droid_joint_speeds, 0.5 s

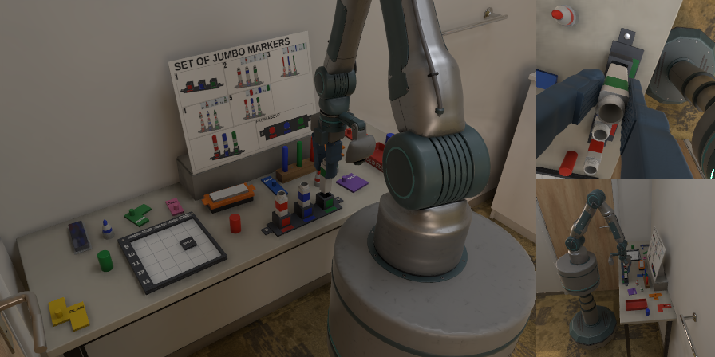R joints 27 29 132 -1 18 -105, 375 -179 119, -1 0 -100, -98 20 1, 23. Torso joints 251. Base. Camera -233 610 784, 60 -56 -57, -70 -72 -2

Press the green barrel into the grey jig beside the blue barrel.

[0.00, 0.02, 0.00, 0.00, -0.02, 0.00, 0.92, 0.000, 0.000, 0.000, 0.000]
